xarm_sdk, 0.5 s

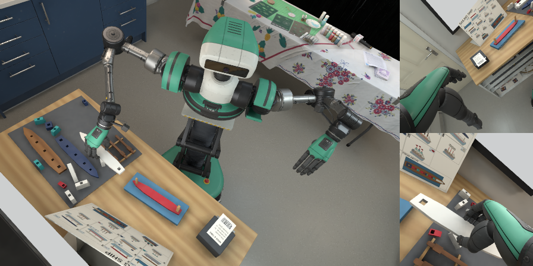R 424 -406 128, 4 6 -100, 93 -37 1, 36, tips 15 21 124, 20 72 125, 4 71 125, -13 71 122, -27 67 110. L 297 411 364, 0 0 -100, -87 49 1, 96, tips 15 12 123, 21 -106 124, 4 -106 125, -13 -107 122, -28 -104 102. Base. Camera 894 -8 1146, -59 -1 -81, -25 95 17
right.set_servo_cartesian([424.3, -406.0, 127.5, 179.4, -4.2, 68.2])
right.set_gripper_position(316)
right.move_thumb(15.1, 20.9, 124.1)
right.move_index(20.2, 71.6, 125.3)
right.move_middle(3.6, 71.4, 125.0)
right.move_ring(-12.6, 70.8, 122.1)
right.move_little(-27.4, 67.4, 109.5)
left.set_servo_cartesian([296.9, 411.4, 364.0, 179.7, 0.1, -119.5])
left.set_gripper_position(850)
left.move_thumb(15.0, 12.0, 123.1)
left.move_index(21.1, -105.7, 124.2)
left.move_middle(4.0, -106.2, 125.3)
left.move_ring(-12.5, -106.9, 121.5)
left.move_little(-28.1, -104.4, 102.2)
base.move(0.0, 0.0, 0.0)

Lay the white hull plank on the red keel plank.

right.set_servo_cartesian([476.0, -288.4, 145.2, 179.2, -3.8, 71.5])
right.set_gripper_position(184)
right.move_thumb(15.3, 58.0, 110.2)
right.move_index(19.8, 49.6, 119.1)
right.move_middle(4.0, 59.6, 121.0)
right.move_ring(-12.4, 65.0, 120.6)
right.move_little(-27.4, 67.2, 109.5)
left.set_servo_cartesian([297.0, 411.7, 363.8, 179.7, 0.1, -119.5])
base.move(0.1, 0.0, 0.0)
